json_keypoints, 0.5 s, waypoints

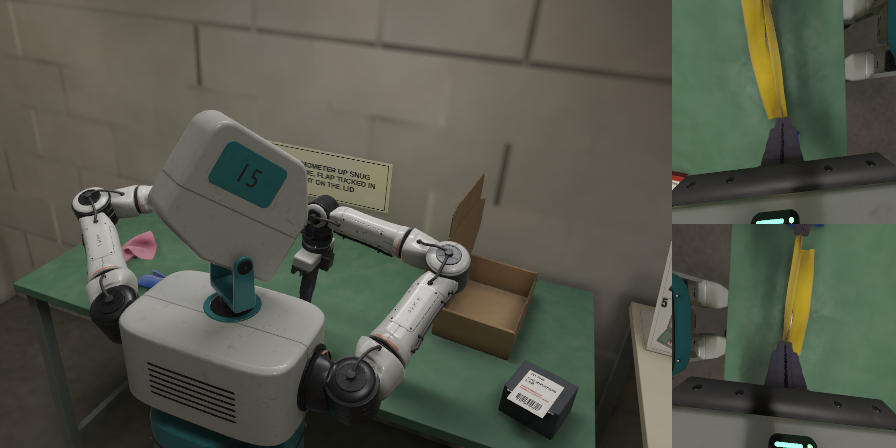R 388 0 102, 0 14 -99, 100 -3 0, 2. L 396 205 90, 0 -2 -100, -100 3 0, 2. Camera -617 -439 901, 83 31 -47, 37 -93 5
{"right": {"points": [388.1, -16.1, 220.4, 377.5, 0.5, 101.6, 399.4, -0.2, 101.5]}, "left": {"points": [396.6, 207.3, 209.5, 385.2, 205.7, 89.6, 407.2, 205.0, 89.5]}}

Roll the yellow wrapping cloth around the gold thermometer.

{"right": {"points": [433.4, -17.5, 208.2, 422.8, -0.9, 89.3, 445.6, -1.7, 89.4]}, "left": {"points": [434.8, 206.3, 199.3, 423.4, 204.8, 79.3, 446.3, 204.0, 79.3]}}
